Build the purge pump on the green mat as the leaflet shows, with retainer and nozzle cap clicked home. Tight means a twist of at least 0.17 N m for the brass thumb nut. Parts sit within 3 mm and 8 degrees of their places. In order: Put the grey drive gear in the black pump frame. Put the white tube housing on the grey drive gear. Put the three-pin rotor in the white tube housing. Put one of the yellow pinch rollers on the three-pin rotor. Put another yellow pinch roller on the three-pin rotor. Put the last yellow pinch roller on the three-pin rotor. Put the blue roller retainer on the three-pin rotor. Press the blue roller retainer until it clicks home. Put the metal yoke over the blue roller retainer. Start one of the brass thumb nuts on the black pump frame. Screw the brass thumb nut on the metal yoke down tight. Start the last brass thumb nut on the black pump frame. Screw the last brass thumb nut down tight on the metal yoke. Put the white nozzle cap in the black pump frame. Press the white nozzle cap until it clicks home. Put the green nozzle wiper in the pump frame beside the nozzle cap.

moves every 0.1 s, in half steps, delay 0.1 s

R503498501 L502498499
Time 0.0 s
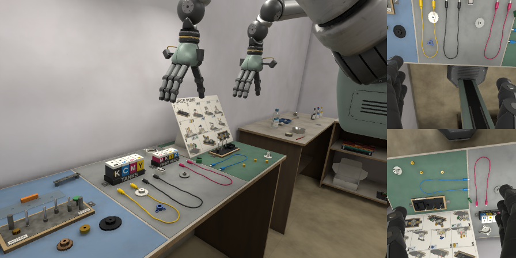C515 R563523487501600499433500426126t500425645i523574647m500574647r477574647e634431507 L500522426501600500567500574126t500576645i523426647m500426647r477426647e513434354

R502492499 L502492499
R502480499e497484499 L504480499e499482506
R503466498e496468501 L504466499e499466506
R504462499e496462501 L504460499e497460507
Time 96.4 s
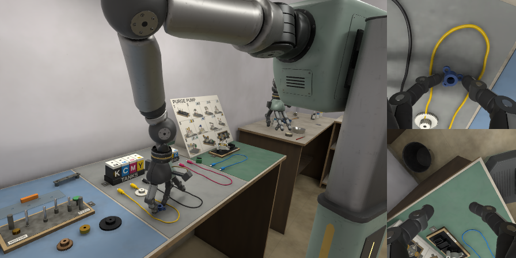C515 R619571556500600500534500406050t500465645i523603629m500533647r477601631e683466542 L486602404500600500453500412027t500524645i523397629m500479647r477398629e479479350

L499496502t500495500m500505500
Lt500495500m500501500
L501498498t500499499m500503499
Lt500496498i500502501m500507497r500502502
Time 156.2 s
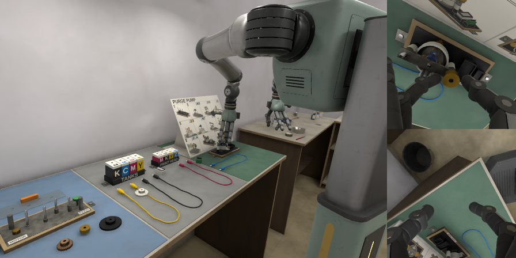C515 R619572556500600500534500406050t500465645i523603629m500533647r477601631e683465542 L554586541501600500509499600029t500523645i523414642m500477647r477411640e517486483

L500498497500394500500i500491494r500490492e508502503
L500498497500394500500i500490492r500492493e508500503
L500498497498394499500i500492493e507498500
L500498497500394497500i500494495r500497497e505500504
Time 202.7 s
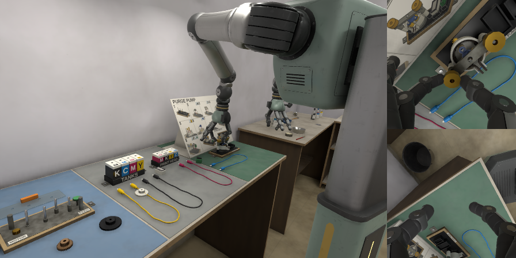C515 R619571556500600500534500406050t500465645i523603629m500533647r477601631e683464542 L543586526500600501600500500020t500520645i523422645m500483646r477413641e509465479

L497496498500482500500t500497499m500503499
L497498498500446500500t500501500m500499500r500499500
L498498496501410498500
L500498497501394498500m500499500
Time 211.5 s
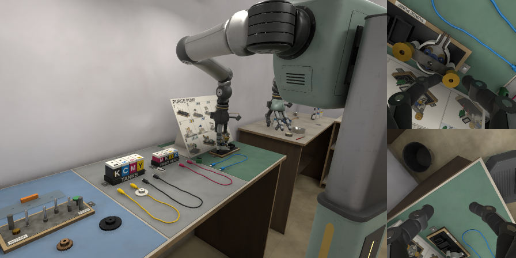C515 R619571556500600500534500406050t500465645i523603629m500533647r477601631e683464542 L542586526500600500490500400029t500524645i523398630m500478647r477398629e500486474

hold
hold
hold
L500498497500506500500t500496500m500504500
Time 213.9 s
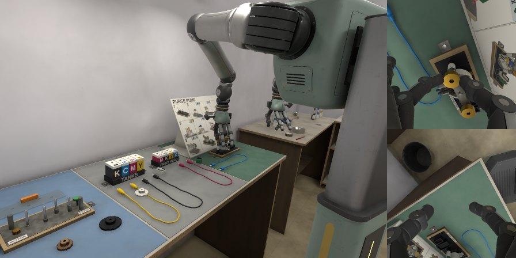C515 R619572556500600500534500406050t500465645i523603629m500533647r477601631e683464542 L543586526501600500472500596020t500519644i523418644m500482646r477416643e509465479

L497496498500604503500i500503501m500512496r500505502e503504502
L497496498502606501500e502502501
L495498496500604500500e502502501
L495496496500604503500e502502501
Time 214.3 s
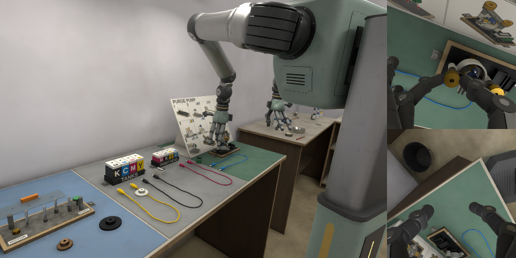C515 R619572556500600500534500406050t500465645i523603629m500533647r477601631e683464542 L543586526501600500557499582019t500520645i523422645m500483646r477422645e508465479

L497496498502604501500e502502501
L497496498502604501500e502504501
L497496498502598501500e500500500
L497496498502562501500
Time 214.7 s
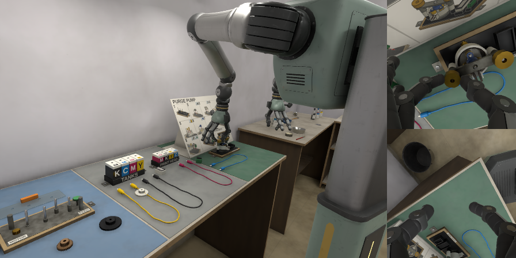C515 R619572556500600500534500406050t500465645i523603629m500533647r477601631e683464542 L543586526500600500598500518020t500521645i523422645m500483646r477423645e508465479

hold
hold
hold
L498496496500494500500t500495499m500505499
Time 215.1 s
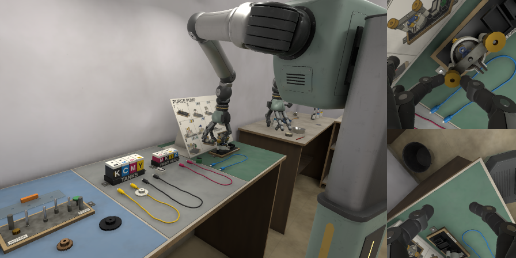C515 R619572556500600500534500406050t500465645i523603629m500533647r477601631e683464542 L543586526500600501600500500020t500521645i523422645m500483646r477423645e509465479

L498496496500482500500t500499500m500501500
L498496499500446500500t500501500m500499500
L500498497500412500500
L500498497501396498500t500501499m500499499
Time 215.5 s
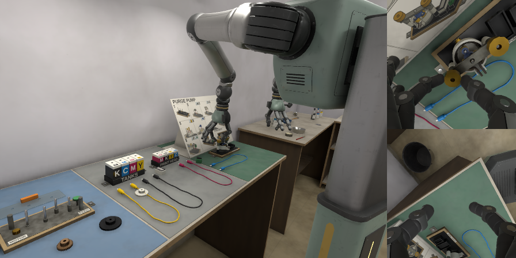C515 R619571556500600500534500406050t500465645i523603629m500533647r477601631e683464542 L542586526500600500598500518022t500522645i523422645m500482647r477423645e508466479

L500500497500394497500m500499499
L500500497500394497500t500502500m500498500
L500498497500392500500t500502500
L500498497500394500500
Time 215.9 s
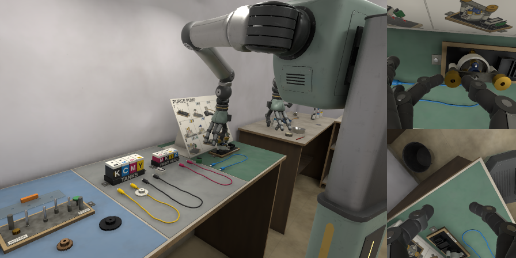C515 R619572556500600500534500406050t500465645i523603629m500533647r477601631e683464542 L542586526501600500555499583025t500523645i523422645m500481646r477423645e503474477

L500498497500394497500t500501500i500491495m500498500r500491495
L502500497500394497500t500499500i500486492m500498500r500486492e497528498
L500500497500394500500t500499500i500486492m500498500r500482490
L500498497500394500500i500488492r500485491
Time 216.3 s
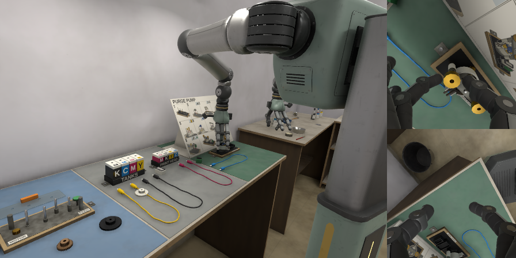C515 R619571556500600500534500406050t500465645i523603629m500533647r477601631e683464542 L542586526501600500479500598028t500525645i523415641m500479646r477416641e501481475

L500498497500392500500i500491493r500490493
L500498497500392497500i500492494r500494495e502516501
L500498497500394497500e502504501
L500496497500394500500e505498504
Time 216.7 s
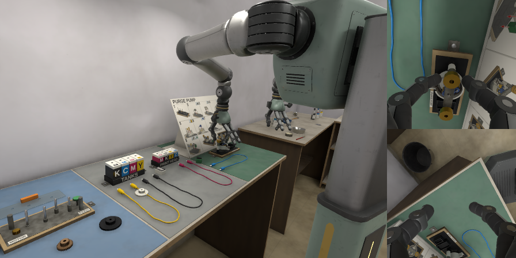C515 R619572556500600500534500406050t500465645i523603629m500533647r477601631e683464542 L542586526501600500415501552028t500524645i523402632m500478646r477400632e500486474

L501498496500394500500i500497498e505500504
L501498498501392498500r500499499e502500501
L500498497500394497500e502504501
L500498497500394497500e503504502
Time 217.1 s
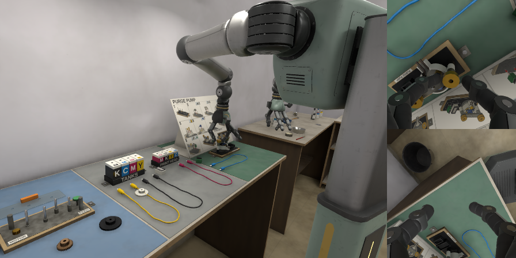C515 R619572556500600500534500406050t500465645i523603629m500533647r477601631e683464542 L542585527500600501406501465028t500524645i523397629m500478646r477398630e500486474

L500500497500392500500e503506500
L500498497500394500500e505498504
L500498497501394498500r500498498e502500501
L500498497501394498500e502500501
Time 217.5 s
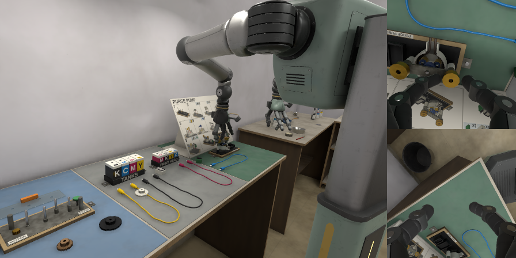C515 R619572556500600500534500406050t500465645i523603629m500533647r477601631e683464542 L542586527500600500461500408028t500524645i523397629m500478646r477399631e500486474

L499500494500402497500e502502501
L500498497498438499500
L500498497500478500500
hold
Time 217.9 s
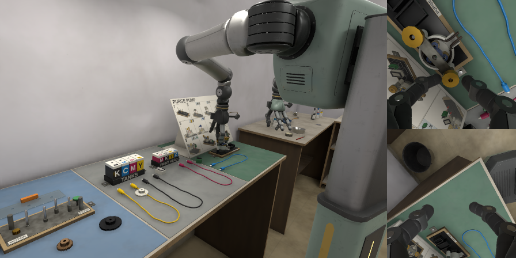C515 R619571556500600500534500406050t500465645i523603629m500533647r477601631e683464542 L542586526501600500516500401028t500524645i523397629m500478646r477399631e500486474

hold
L500498497500506500500t500499500m500501500r500498498
L500498497500512500500t500495500m500504500
L498498499500516500500
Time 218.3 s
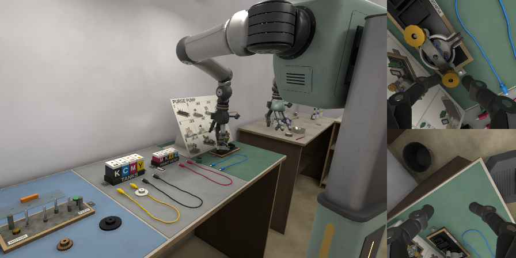C515 R619572556500600500534500406050t500465645i523603629m500533647r477601631e683464542 L542586526500600500516500401028t500524645i523397629m500478646r477399631e500486474

L500498497500526500500t500496500m500504500r500498498
L500498497502556501500t500499499i500501501m500503499
L498498496502588501500t500496498i500503502m500507497r500501500e505476506
L498498496500602500500t500493497i500506505m500512495r500504503
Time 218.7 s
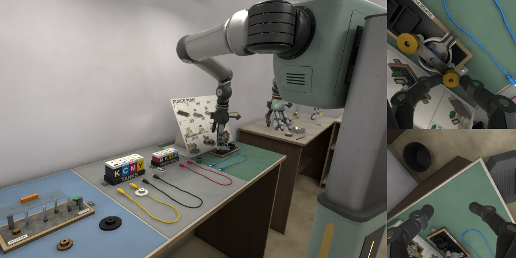C515 R619572556500600500534500406050t500465645i523603629m500533647r477601631e683464542 L542586527500600501482501402022t500520645i523397629m500481646r477400632e501483474

L500498497500604500500i500506505m500512496r500506505
L500498497502604501500t500493498i500506505m500512496r500505504e511470511
L498496496502604501500i500506505r500503502
L498496496500606503500i500507505r500503502
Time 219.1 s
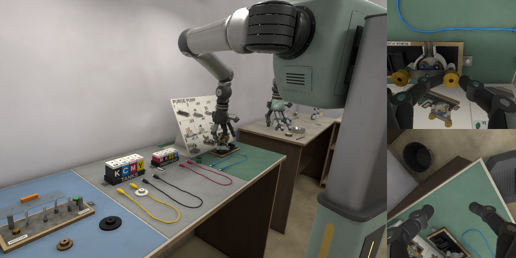C515 R619572556500600500534500406050t500465645i523603629m500533647r477601631e683464542 L542586527501600501424501435020t500519644i523404635m500482646r477407637e502478476

L498498496500604503500i500507505e517472511
L498498496500606500500r500503502
L498496496500604500500e518470509
L498496496500604503500
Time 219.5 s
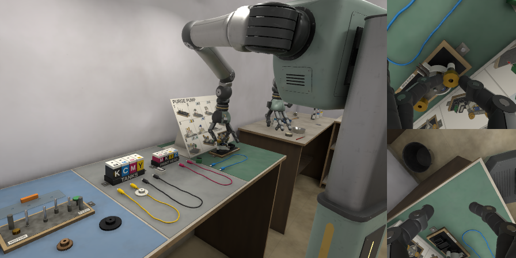C515 R619572556500600500534500406050t500465645i523603629m500533647r477601631e683464542 L543586527501600500400501510020t500519644i523411640m500481646r477410640e504472477

L498498496500604503500
L498498496500604500500e515484507
L497496498500606500500e502498501
L496498495502606501500e502504501
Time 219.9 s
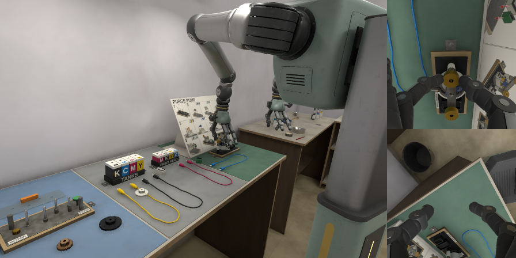C515 R619572556500600500534500406050t500465645i523603629m500533647r477601631e683464542 L543586527501600500445500584020t500519644i523412641m500482646r477412641e508466479

L496498495502604501500e500500500
L498496496500604503500e502502501
L497498498500602503500
L497498498502604501500e502502501
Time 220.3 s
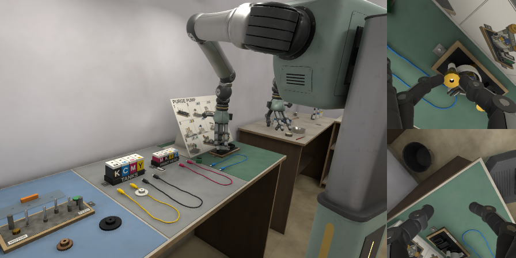C515 R619571556500600500534500406050t500465645i523603629m500533647r477601631e683464542 L543586526500600500521500598020t500520645i523412641m500482646r477412641e509465479

L497496498502604501500e494508498
L497498498502604501500e502504501
L497498498500604503500e508498503
L498496496500604503500e502504501
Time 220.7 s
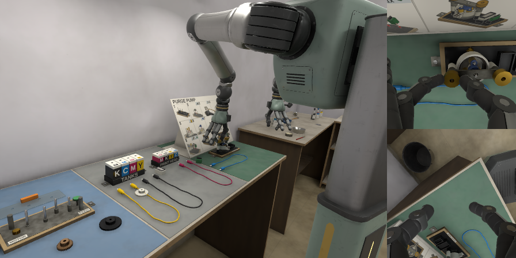C515 R619572556500600500534500406050t500465645i523603629m500533647r477601631e683464542 L543586526501600501579499562020t500520645i523412641m500483646r477412641e508466479

L498496496499598502500e502502501
L497498498500562500500
hold
hold
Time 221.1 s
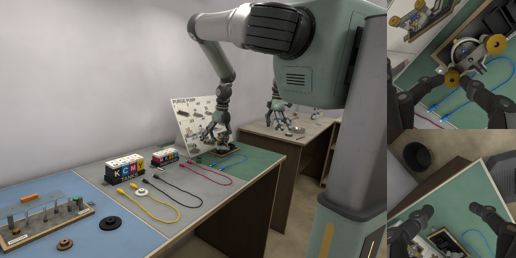C515 R619572556500600500534500406050t500465645i523603629m500533647r477601631e683464542 L543586526501600500600499500020t500520645i523412641m500483646r477412641e509465479

hold
L497498498500494500500t500496499m500505499
L498498496500484500500t500500499m500501500
L498496496500448500500t500501500m500499500
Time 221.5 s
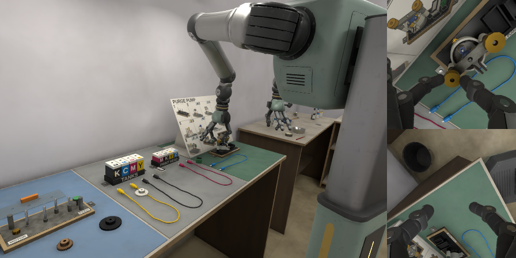C515 R619572556500600500534500406050t500465645i523603629m500533647r477601631e683464542 L543586526501600500600499501020t500521645i523412641m500483646r477412641e508465479

L500498497500412500500
L498498499501396498500t500501500m500499500
L500500497501392498500m500498500
L500500497500394500500t500501500
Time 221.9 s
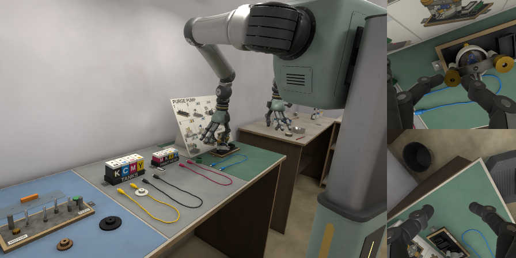C515 R619571556500600500534500406050t500465645i523603629m500533647r477601631e683464542 L542585526501600500584499554023t500523645i523412641m500482646r477412641e505470478

L500498497498394499500t500501500
L501498498500394497500
L501500496501394498500i500495496m500499500r500494496e492528494
L501500496500394500500i500492494m500498500r500492494
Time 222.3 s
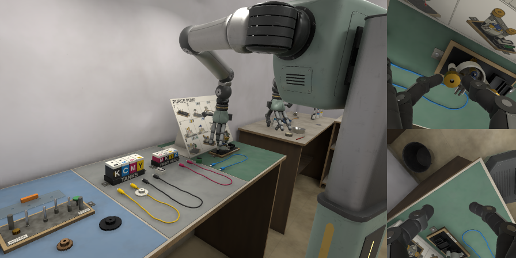C515 R619572556500600500534500406050t500465645i523603629m500533647r477601631e683464542 L542586527501600500510500600026t500524645i523412641m500480646r477412641e501479475

L500498497498394499500i500491494
L500498497498394499500i500490492r500496497
L500498497500394500500i500493494r500495496
L501498498501394498500e502512501
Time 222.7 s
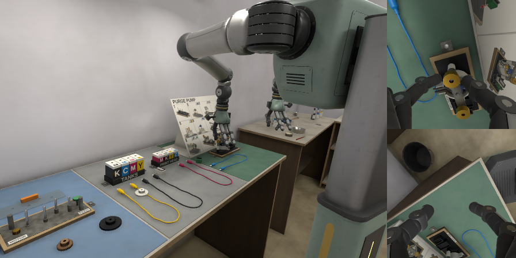C515 R619572556500600500534500406050t500465645i523603629m500533647r477601631e683464542 L542586526501600500443500582028t500524645i523403634m500478646r477408638e500484474

L500498497501394498500r500491493e500502500
L500498497500394500500e505496504
L501500496498392499500i500496496e503502500
L500498497500394497500e502502501
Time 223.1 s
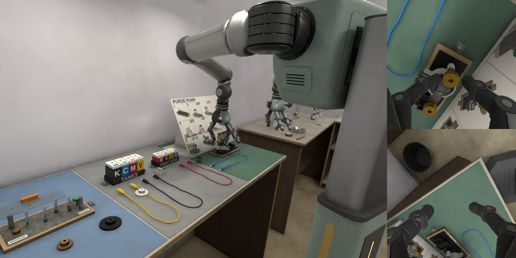C515 R619571556500600500534500406050t500465645i523603629m500533647r477601631e683464542 L542586526500600500400500505028t500524645i523401633m500478646r477400632e500486474

L500498497501396498500i500497498r500497497e502502501
L500498497500394500500e505500504
L500498497498394499500i500496496e503504500
L500498497500394497500r500497497e502502501
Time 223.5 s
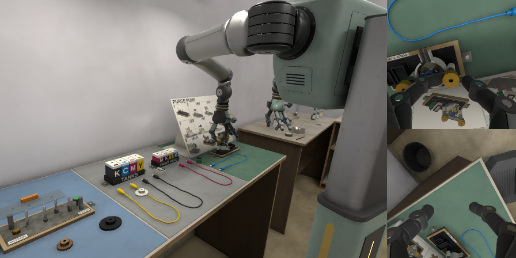C515 R619572556500600500534500406050t500465645i523603629m500533647r477601631e683464542 L542586526500600500420500440028t500524645i523400632m500478646r477399631e500486474

L500498497501402498500e502500501
L500498497500440500500
L500498497500478500500
hold
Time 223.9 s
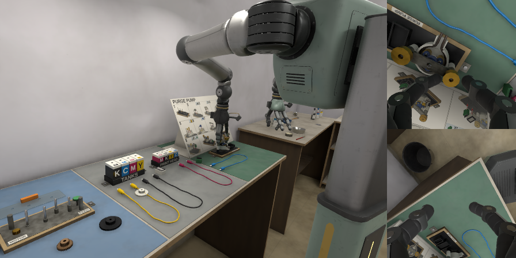C515 R619571556500600500534500406050t500465645i523603629m500533647r477601631e683464542 L542586527500600500474500403028t500524645i523397629m500478646r477400631e500486474

hold
L498498496500506500500t500498500m500501500r500498498
L498498496500512500500t500495500m500504500
L500498497500518500500t500495500
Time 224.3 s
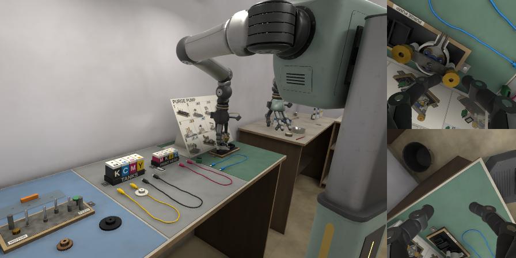C515 R619572556500600500534500406050t500465645i523603629m500533647r477601631e683464542 L542586526500600500475500403028t500524645i523397629m500478646r477400631e500486474

L500498497500526500500t500496500m500504500
L500498497502556501500t500498499i500501501m500503499
L500498497502588501500t500496498i500504503m500508497r500500499e507474508
L501498496500602500500t500493497i500506505m500512496r500503503
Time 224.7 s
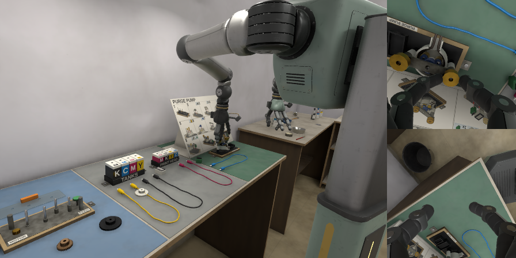C515 R619572556500600500534500406050t500465645i523603629m500533647r477601631e683464542 L542586527500600501443501418022t500520645i523398629m500480646r477401632e501483474

L498498496500604500500i500506505r500506504
L498498496502604501500t500492498i500506505m500512496r500506504
L498498496502604501500i500506505r500506504e513466510
L498498496500604503500i500507505m500512496r500507504
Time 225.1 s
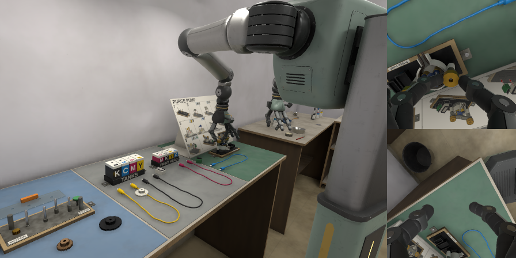C515 R619572556500600500534500406050t500465645i523603629m500533647r477601631e683464542 L542586527501600501404501472020t500519644i523404634m500481646r477407637e501479475

L498498496500604503500i500507504r500507504
L498498496499604502500i500507504r500507504
L498498496500604500500i500507504r500507504
L498498496500604500500i500507504r500507503e518468509
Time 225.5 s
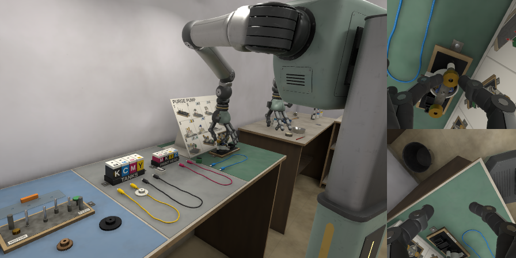C515 R619571556500600500534500406050t500465645i523603629m500533647r477601631e683464542 L543586527500600500412500548020t500519645i523412640m500481646r477415641e505472477

L496498495502604501500i500507504
L496498495500604503500e515484507
L496498495500604503500i500504502r500501501e508498503
L496498495502604501500e502502501
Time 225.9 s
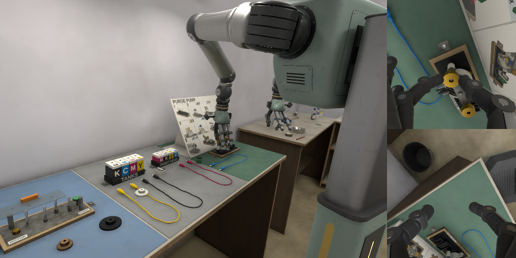C515 R619572556500600500534500406050t500465645i523603629m500533647r477601631e682464542 L543586527501600500473500596020t500519645i523420644m500482646r477422645e508466479

L496498495500602500500e502504501
L498498496499602502500e503508502
L501500496500604503500e503504502
L502500494502606501500e502502501
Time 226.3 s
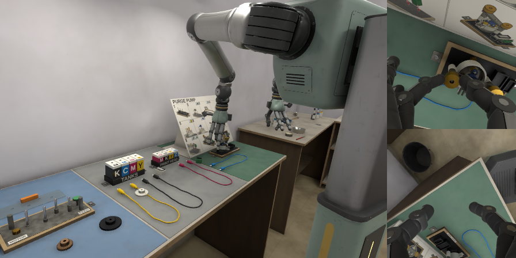C515 R619572556500600500534500406050t500465645i523603629m500533647r477601631e683464542 L542585527500600500557500582018t500520645i523422645m500484645r477422645e508465479

L503500492500604500500m500507498e502506501
L502502491499606502500t500494497m500503499e502504501
L499502492499598502500t500495498i500496498m500502500r500495498e503506502
L499504494499562502500i500493496m500503499r500493496
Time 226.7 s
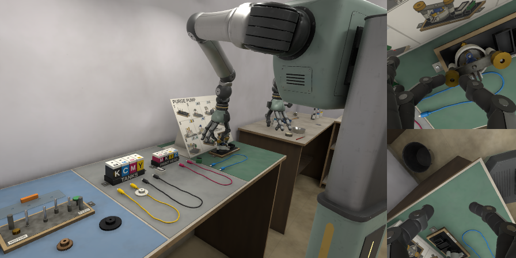C515 R619571556500600500534500406050t500465645i523603629m500533647r477601631e683464542 L542585527500600501598500518018t500519644i523422645m500484645r477422645e508465479

Li500492496r500493496e499514502
L498504496500502500500i500494497r500494497
Lt500496499i500496498r500496498
L500498497500500500500
